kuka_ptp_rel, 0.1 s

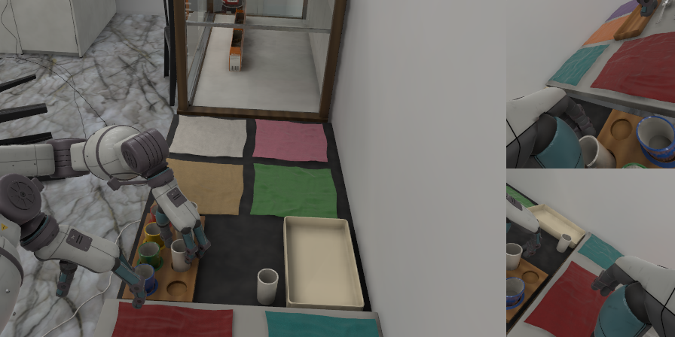R joints 136 37 -81 126 68 -96 87, 636 -9 188, 0 0 -100, 100 0 0, 119, tips 21 -14 152, 30 130 154, 6 130 155. L joints 86 49 -33 112 67 -84 10, 748 223 78, 0 -1 -100, -82 57 -1, 49, tips 21 -22 153, 30 -92 155, 5 -91 154. Torso joints 285. Base. Camera 903 -613 927, 1 81 -58, 100 3 5

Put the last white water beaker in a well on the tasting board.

L: GRIP(62.5)
